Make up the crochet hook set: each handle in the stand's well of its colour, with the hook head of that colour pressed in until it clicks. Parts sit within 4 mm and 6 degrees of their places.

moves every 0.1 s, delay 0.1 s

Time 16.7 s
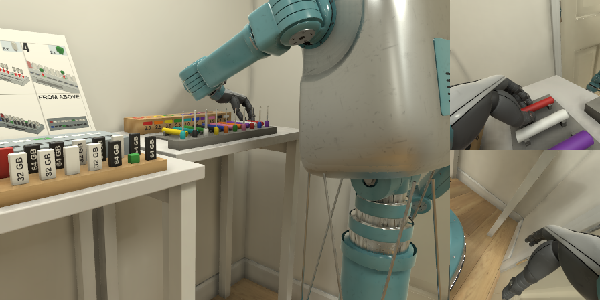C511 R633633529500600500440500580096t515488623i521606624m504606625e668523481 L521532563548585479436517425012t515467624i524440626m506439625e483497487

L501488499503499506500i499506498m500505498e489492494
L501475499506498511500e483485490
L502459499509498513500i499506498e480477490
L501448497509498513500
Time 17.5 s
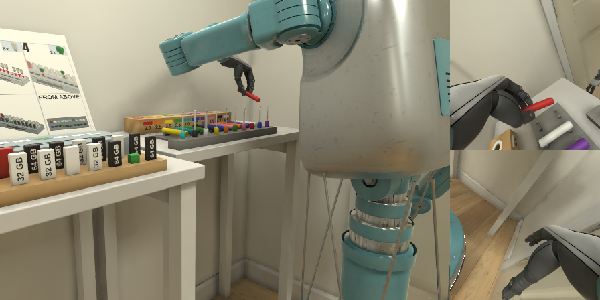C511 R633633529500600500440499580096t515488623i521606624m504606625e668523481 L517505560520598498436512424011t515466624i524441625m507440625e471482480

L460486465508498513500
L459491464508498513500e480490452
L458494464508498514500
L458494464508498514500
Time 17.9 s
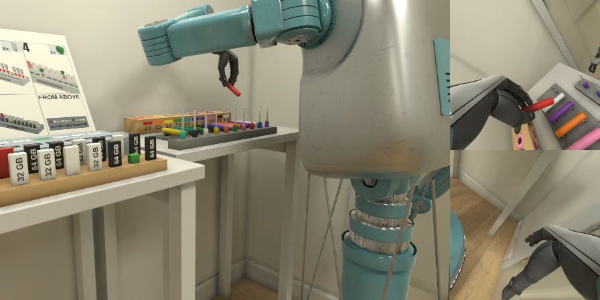C511 R633634529500600500440499580096t515488623i521606624m504606625e668523481 L499499546500599511436509423011t515466624i524441625m507440625e462477462

L458495464508497514500
L458495464508497513500
L458494464508498513500
L458495463508498514500
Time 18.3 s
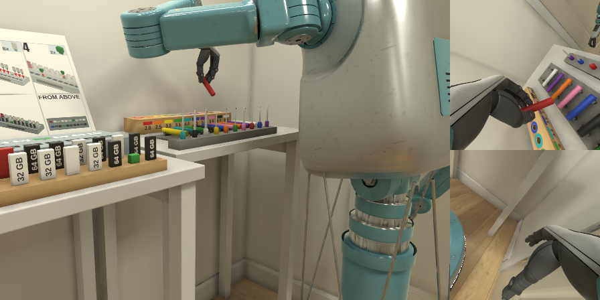C511 R633633529500600500440499580096t515488623i521606624m504606625e668523481 L481496531480595523438506422011t515466624i524441625m507440625e458475440

L458495464508497514500
L458495464508497514500
L457497467508497514500
L455500471508497514500
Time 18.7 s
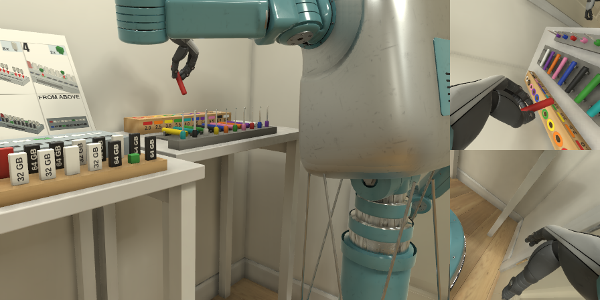C511 R633633529500600500440499580096t515488623i521606624m504606625e668523481 L464494518463587532440504420011t515466624i524441625m507440625e462471416

L453507486508497514500
L453516501508498514500
L459523515508498514500
L468527520508497514500
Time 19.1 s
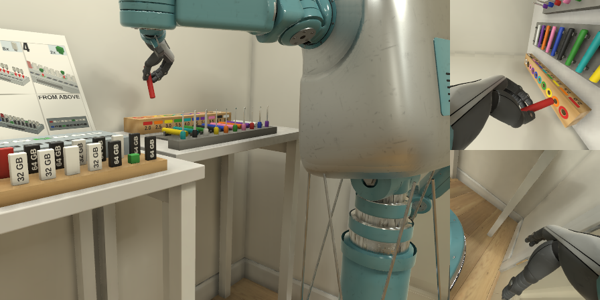C511 R633634529500600500440500580096t515488623i521606624m504606625e668523481 L442497513443571541442501418011t515466624i524441625m507440625e467467404

L480527517508497514500
L490524511508497513500
L497517506506499508500
L501511503
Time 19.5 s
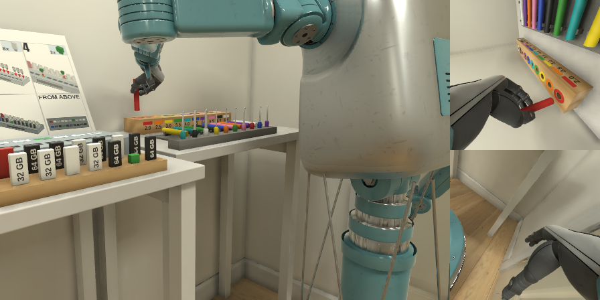C511 R633633529500600500440500580096t515488623i521606624m504606625e668523481 L434507519430555545446500416011t515466624i524441625m507440625e465472407

hold
hold
hold
L500501500
hold
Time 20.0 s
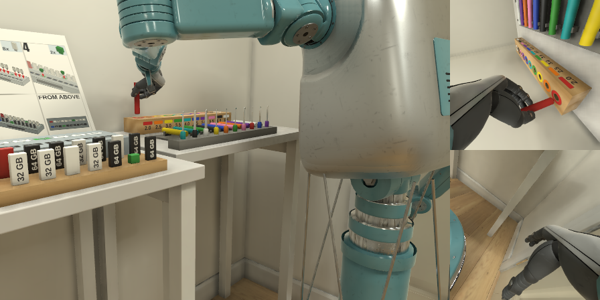C511 R633633529500600500440500580096t515488623i521606624m504606625e668523481 L434509519429554546445500416011t515466624i524441625m507440625e465473407

hold
hold
L502504501
L503509501
L503511501
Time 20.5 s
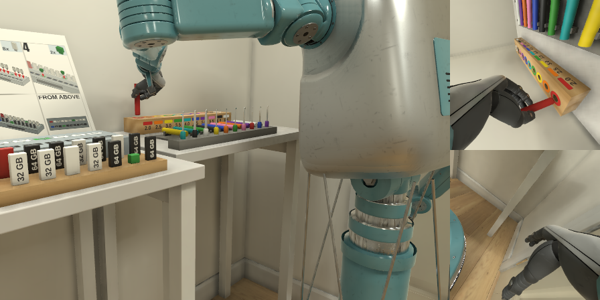C511 R633633529500600500440500580096t515488623i521606624m504606625e668523481 L434510519430554546445500416011t515466624i524441625m507440625e465473407

L501509500
L500505500
hold
hold
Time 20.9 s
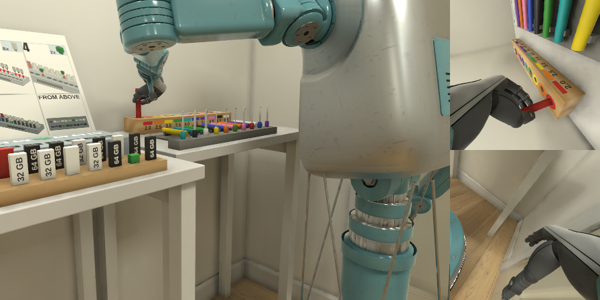C511 R633633529500600500440500580096t515488623i521606624m504606625e668523481 L435513519430554546445501416011t515466624i524441625m507440625e465474408

hold
L500507500
L500513500
L500515500
L500513500e499501502
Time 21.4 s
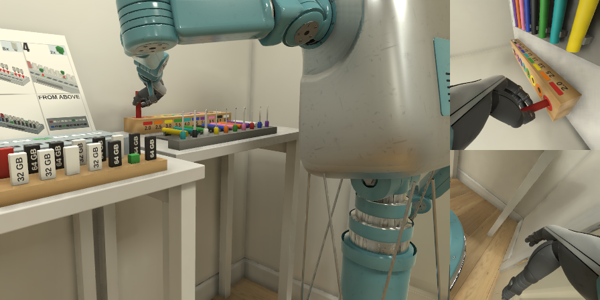C511 R633633529500600500440500580096t515488623i521606624m504606625e668523481 L435516519429554546445500416011t515466624i524441625m507440625e465475408

L500509500t500490497i499505499m499504499
L500505500
hold
hold
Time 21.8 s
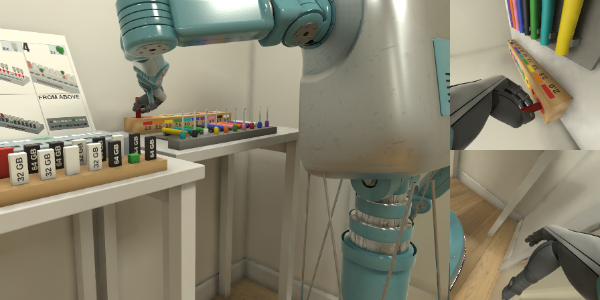C511 R633633529500600500440500580096t515488623i521606624m504606625e668523481 L435520519430554546445500416011t515466624i524441626m506440625e465476409

hold
Lt500495499i500503499m500502499
Lt501500500i501500500m501500500
Lt500501500i500499500m500499500
Lt500501500i499498500m500498500
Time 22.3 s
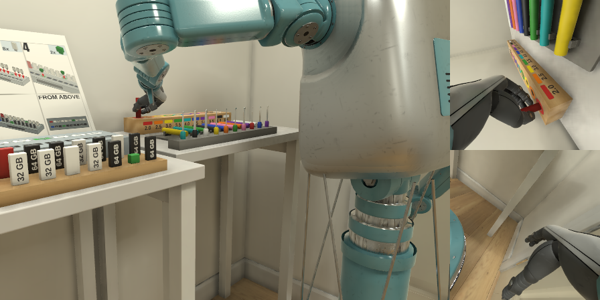C511 R633633529500600500440500580096t515488623i521606624m504606625e668523481 L435520519430554546445500416012t515467624i524440626m506439625e465476409

Lt500502500i499497500m499497500
Lt500502500i500497500m500497500
Lt500502500i500497500
Li500497500
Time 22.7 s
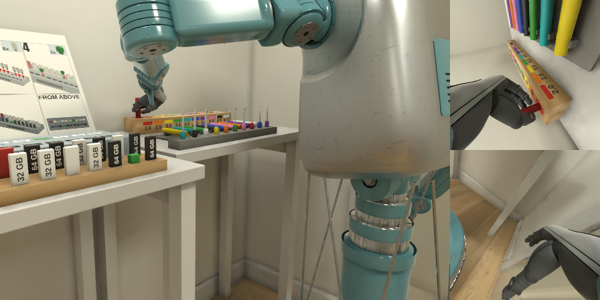C511 R633633529500600500440500580096t515488623i521606624m504606625e668523481 L435520519430554546445500416018t514469624i524437626m506436625e465476409

Li500498500
Lt501501500i500499500
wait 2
L502496498498500497500
L505488495495501491500
